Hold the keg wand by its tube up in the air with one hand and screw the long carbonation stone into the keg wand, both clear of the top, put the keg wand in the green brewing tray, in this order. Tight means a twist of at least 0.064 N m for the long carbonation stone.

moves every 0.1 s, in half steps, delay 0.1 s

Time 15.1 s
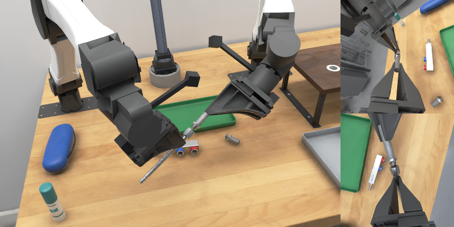C537 R495613371535591523552501414008 L510602382428547449493568573012

R510482505503500490500 L498494496
R510482503503500490500 L496494496
R510482505
R506484504501500492500
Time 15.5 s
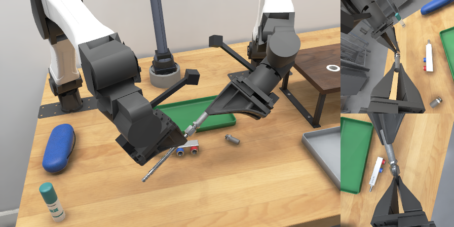C537 R496612372538589524552502414008 L510602382428547449492567574012

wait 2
L496498494466520478500
L493498492433540455500
L494492494407554439500
R508484503 L496486496399558435500
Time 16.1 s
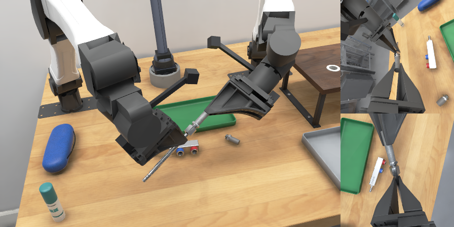C537 R496612372538589524552501415008 L510602382428547449506578562012

L496486494397560433500
L496486494395560433500
L498486494395558433500
L498488496397558433500
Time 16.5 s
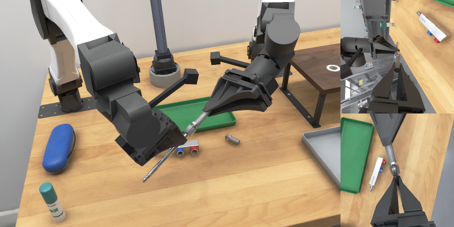C537 R496612372538589524552501415008 L509602382427545448552586501012

L500494500399560433500
L502500502401560435500
L502498498399558435500
L500494496397558435500
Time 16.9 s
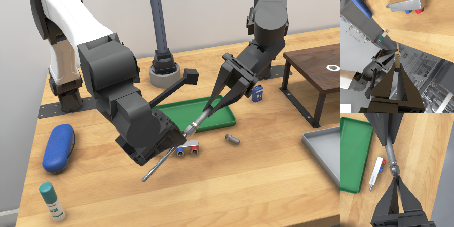C537 R496612372538589524552501415008 L510602382426543448567542439012

L500492496397558435500
L502490494397558435500
L502490496397558435500
L502488496395558433500
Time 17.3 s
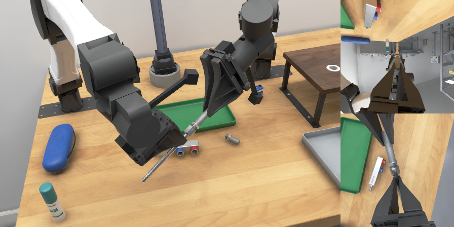C537 R496612372538589524552501415008 L510603382424542450542474413012

L500488496395558433500
L502486496395558435500
L502484496395558435500
L500482498401556441500
